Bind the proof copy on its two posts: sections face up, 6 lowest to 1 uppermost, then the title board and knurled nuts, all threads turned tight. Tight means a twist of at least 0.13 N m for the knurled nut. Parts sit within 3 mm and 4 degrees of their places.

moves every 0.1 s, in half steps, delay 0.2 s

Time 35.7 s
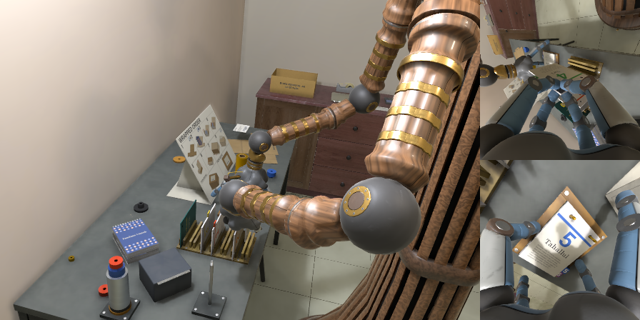C528 R520712566489599505524498597111t500435679i630500669m500565679r369500669e622604590 L519669493517567572557552437005t500512677i511501677m499488677r488499677e556576363

R504384503500488500500i506500495r494500495 L502488500507490477500r528503480
R502374502500472498500i504500497 L502498500510484467500
R502372502498446498500i502500498r499500499 L502502500513478456500
R502372502498422500500 L500502502514476450500
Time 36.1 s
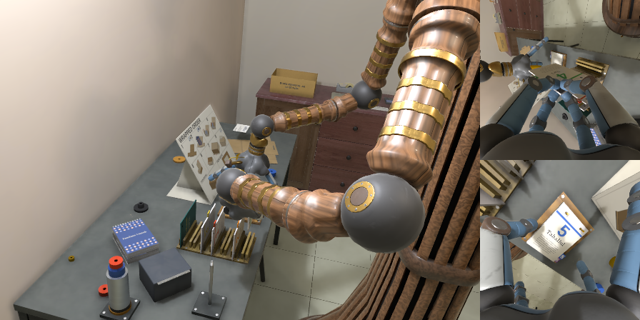C528 R520694566488599505521498598120t500430679i644500659m500569679r355500659e625602597 L519661493521564574565548441005t500512677i511501677m499488677r488499677e556574361

R501372504498406500500r498500498 L496502507513474445500
R500376502496398497500t500501500i504500496 L495504513513474445500
R500396502496396497500i505500496e439410604 L489504522515474446500
R500422500496396499500r497500497e435408591 L486504528515472446500
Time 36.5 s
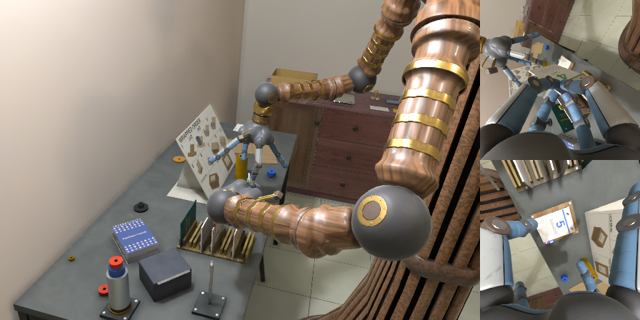C528 R520666567487599498468498595120t500430679i642500661m500569679r356500659e622591616 L519661494527547584588524458005t500512677i511501677m499488677r488500677e563581366

R495456493496396499500i503500497e429416570 L486504530513472445500
R489484482496396499500i500500499e415428547 L486504530513474445500i474496481m503526482r528504480
R475498460496398499500e392440522 L486504532515474446500
R461502437496400499500e371452495 L486504532514472448500
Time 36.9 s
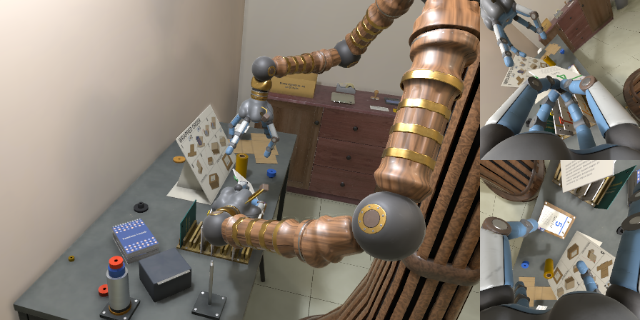C528 R520650566493599489411499545119t500431679i646500657m500569679r356500660e608572636 L516662500524526593597488478005t500512677i511501677m499488677r488500677e567590376

R454502422498404500500i501500500e363462473 L486502530512474449500
R453502415498410500500e366468457 L488502528511476453500
R455502418498428502500e382478446 L488502530510480459500
R458502422498446502500e405488443 L488500530509482467500
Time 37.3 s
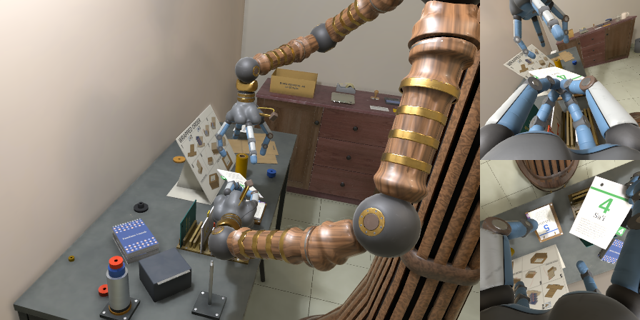C528 R513650554505599486404500470119t500431679i646500657m500569679r357500660e582561636 L511662507512509599587452494005t500512677i511501677m499488677r488500677e572597385

R472502444498468502500e437494455 L489500526506488479500
R485500471 L491500523504494489500
R496500491500500502500 L495498515501496494500
L500498510
